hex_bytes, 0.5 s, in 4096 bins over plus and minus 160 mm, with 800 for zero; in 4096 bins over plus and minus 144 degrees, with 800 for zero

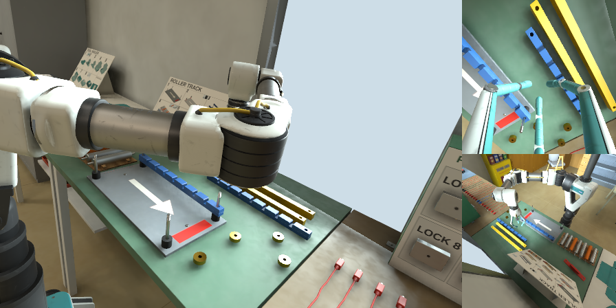R 46 368 707, 1 100 -1, 96 -1 -29, 37, tips 0 -25 199, 22 13 199, -21 12 199. Base. Camera 453, 6 38 92, 99 -16 0

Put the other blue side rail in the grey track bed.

880B43899809804569C9E800800800800800800800800800800800800
